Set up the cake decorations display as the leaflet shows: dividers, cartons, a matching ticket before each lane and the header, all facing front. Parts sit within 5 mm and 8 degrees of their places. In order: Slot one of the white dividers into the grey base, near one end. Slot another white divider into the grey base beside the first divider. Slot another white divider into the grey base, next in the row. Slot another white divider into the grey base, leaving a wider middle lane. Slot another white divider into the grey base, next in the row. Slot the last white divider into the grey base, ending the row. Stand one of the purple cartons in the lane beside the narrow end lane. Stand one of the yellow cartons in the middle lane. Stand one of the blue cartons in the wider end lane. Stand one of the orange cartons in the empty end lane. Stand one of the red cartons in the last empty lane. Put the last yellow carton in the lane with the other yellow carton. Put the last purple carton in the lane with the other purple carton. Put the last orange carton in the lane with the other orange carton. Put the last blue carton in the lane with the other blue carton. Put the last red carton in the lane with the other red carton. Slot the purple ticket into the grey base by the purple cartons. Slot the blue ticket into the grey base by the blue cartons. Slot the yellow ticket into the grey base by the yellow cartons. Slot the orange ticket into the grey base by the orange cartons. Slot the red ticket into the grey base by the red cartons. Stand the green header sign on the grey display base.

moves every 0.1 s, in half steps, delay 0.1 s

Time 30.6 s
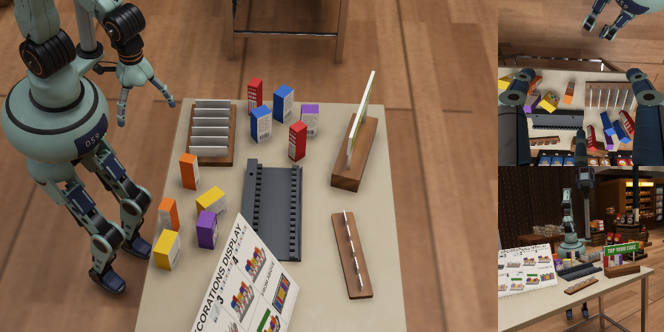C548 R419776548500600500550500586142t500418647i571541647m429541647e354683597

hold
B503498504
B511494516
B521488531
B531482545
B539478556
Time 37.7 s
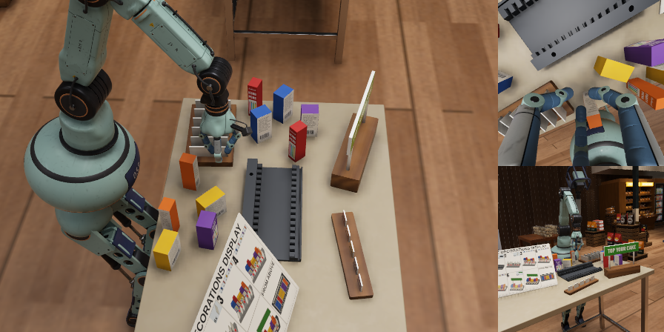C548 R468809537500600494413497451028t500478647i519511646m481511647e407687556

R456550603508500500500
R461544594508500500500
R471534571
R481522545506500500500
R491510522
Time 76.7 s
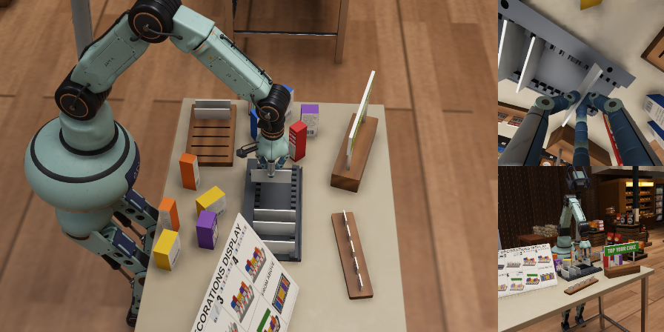C548 R507820525499600501504499600001t500490647i505505646m493505645e439705546

R515500481
R504502496499502499500
hold
R500500500499500499500
hold
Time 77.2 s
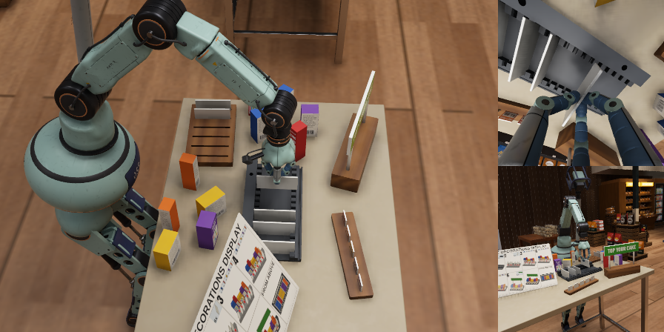C548 R509820521500600500505500600001t500490647i505505646m493505645e441708544

hold
R500502500497500500500
R500508500493500499500
R499516501
R499520501496500499500i492490493
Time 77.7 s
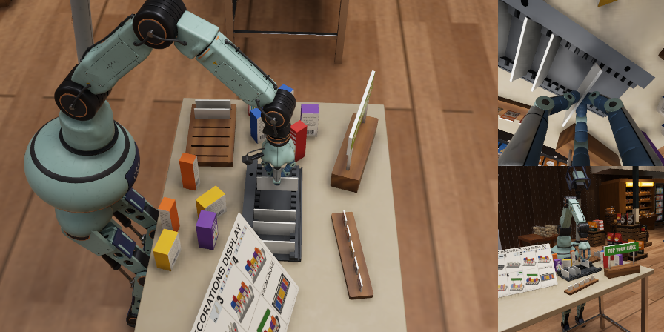C548 R509821521500600497505503600001t500490647i505505646m493505645e441708544

R497518500
R496514499
R496510499
R494510500
R497514500
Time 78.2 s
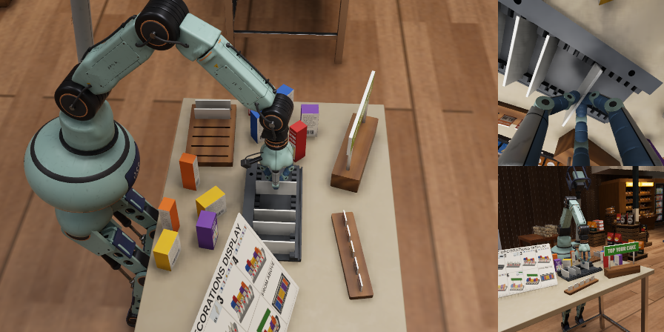C548 R508826521501600495505505600001t500490647i505505646m493505645e443709544

R500518500t499514492m507492495
R503520500
R501520501
R501516501
R500510500
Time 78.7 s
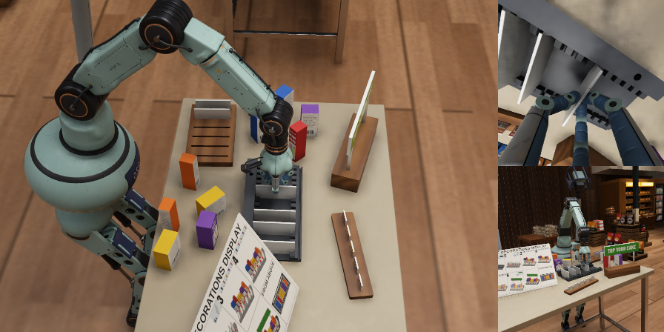C548 R508831521501600495505505600001t500490646i505505646m493505645e445711544

hold
R500502500t499514492i493489494
hold
hold
Rt500507497i496494497m504496498
Rt500500501i499500500m501500500
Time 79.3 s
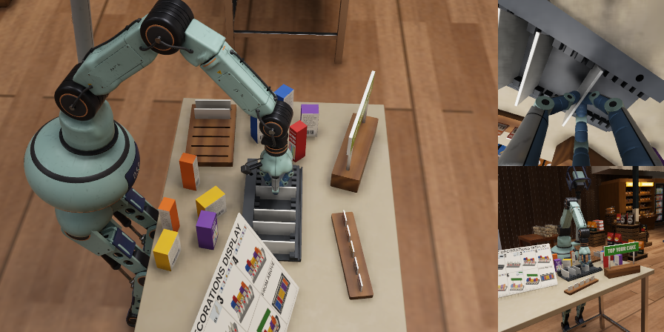C548 R509831521501600495505505600001t500490646i505505646m493505645e445712544

Rt500498500i502501500m498501500
Rt500496500i504502500m496502500
Rt500491499i511505500m492504500
Rt500490499i513505500
Rt500494500i509503500m494503501
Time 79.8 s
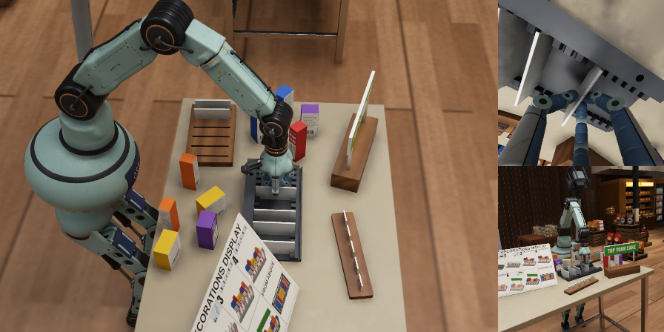C548 R509832521501600495505505600014t500483647i511508646m488508646e445712544

Rt500499500i504501500
hold
hold
Rm499500500
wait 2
R500492500
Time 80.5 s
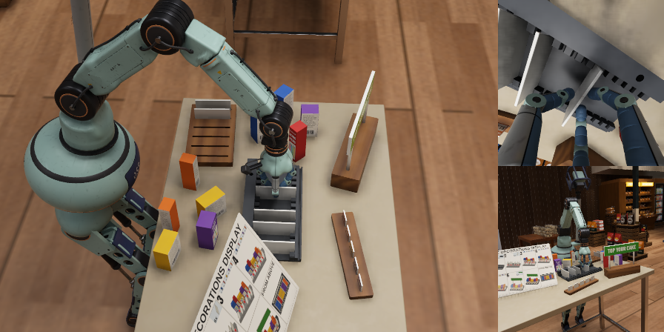C548 R509832521501600495505505600024t500480647i518510646m483510646e445712544

R500484500t500498500i502501500m498501500
R497468503
R492458512t500498500
R478460534
R465472557501500501500
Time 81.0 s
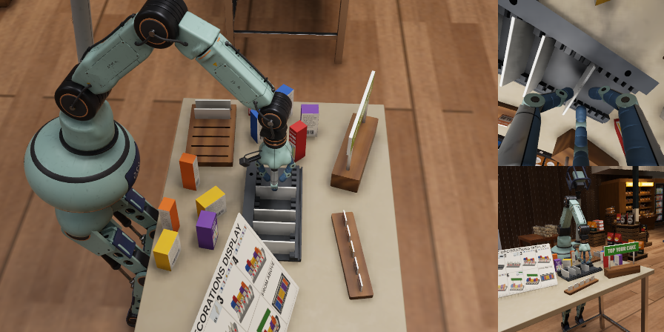C548 R507824523501600495505505600028t500478647i519511646m481511646e442708545

R452486580501498501500
R440498597501498501500
R436502601
R435502603504498501500
R437504600
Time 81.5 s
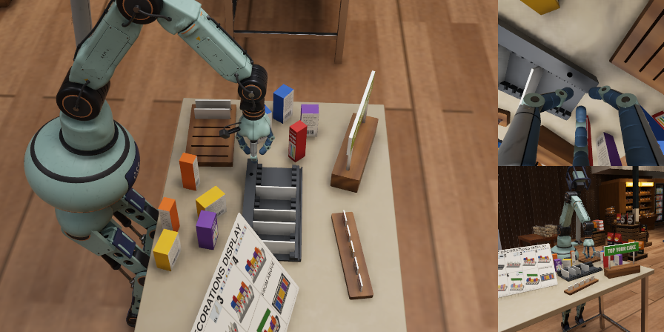C548 R492822547501600496504504600028t500478647i519511646m481511646e431699555

R436504601
R436502601
R436502601504498501500
R436504601
R438504603
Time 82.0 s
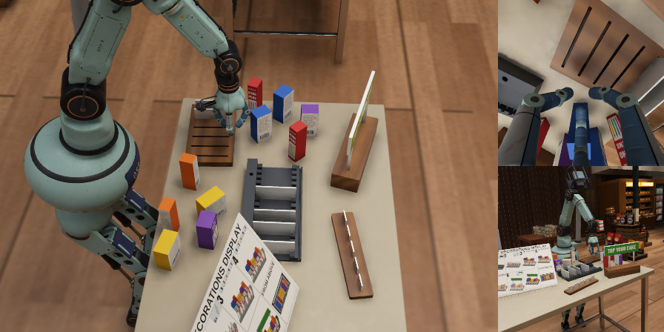C548 R475823575501600498503502600028t500478647i519511646m481511646e421693564

R440504600503498503500
R445502591
R457502569
R474502544504500501500
R488502519
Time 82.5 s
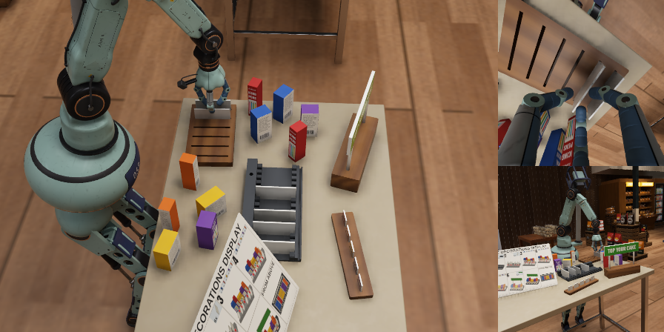C548 R460823598501600499502501600028t500478647i519511646m481511646e416691572

R497502506
hold
R500500500
R500500500
R501508501
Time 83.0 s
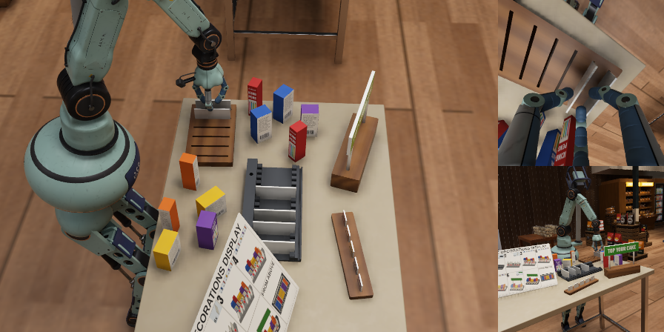C548 R460824600500600500502500600028t500478647i519511646m481511646e416691573

R504518504500498500500
R504528504
R503534503
R500528500
R500518500
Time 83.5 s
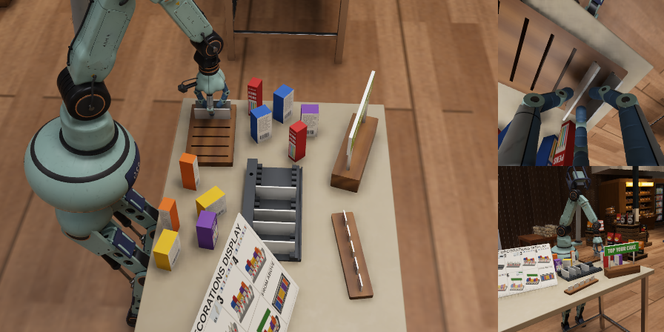C548 R460831601500600500501500600028t500478647i519511646m481511646e422694576

R500508500
hold
hold
Rt500505500i496498500m504498500
hold
Rt500505500m504498500
